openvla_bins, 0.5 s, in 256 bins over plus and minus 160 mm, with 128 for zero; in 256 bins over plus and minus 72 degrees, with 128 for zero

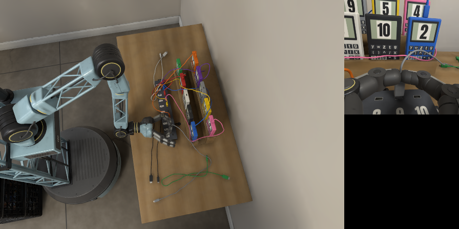R -3 64 1400, 100 -5 6, 7 93 -36, 0, tips 0 -13 158, 30 105 172, 0 7 161, -30 104 171. Base. Camera 1420, 0 -35 -94

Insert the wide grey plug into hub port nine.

129 130 132 128 128 128 0 128 128 128 128 128 127 128 128 128 128 128 128 128 128 128
